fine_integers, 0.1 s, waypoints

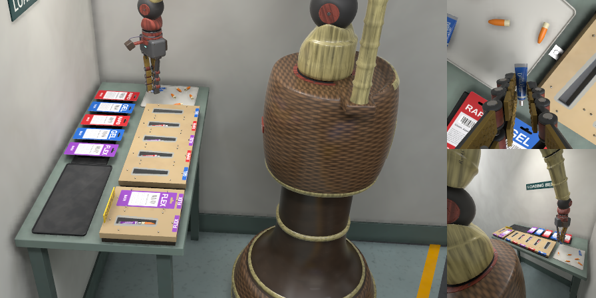R 560 -198 78, 0 1 -100, -58 82 0, 14. Camera 339 1397 871, -1 -84 -54, -100 -1 3
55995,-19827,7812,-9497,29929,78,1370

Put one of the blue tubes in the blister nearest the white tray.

55686,-19305,7776,-12114,29067,67,1164
